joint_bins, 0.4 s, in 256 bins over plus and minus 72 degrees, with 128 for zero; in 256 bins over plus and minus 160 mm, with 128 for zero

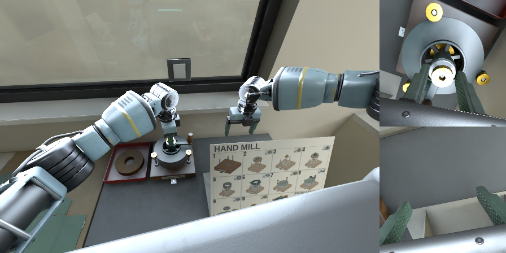R joints 109 48 -119 91 -83 70 -133, 490 -319 963, -1 -1 -100, -11 -99 1, 98. L joints 79 0 -71 62 63 -97 149, 516 -21 961, 0 0 -100, 100 4 0, 40. Torso joints 509. Base. Head -12 45. Camera 103 -17 1437, 69 -15 -71, -21 -98 0

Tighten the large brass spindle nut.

128 128 128 128 128 128 128 228 128 128 128 128 128 128 127 46 128 128 128 128 128 128
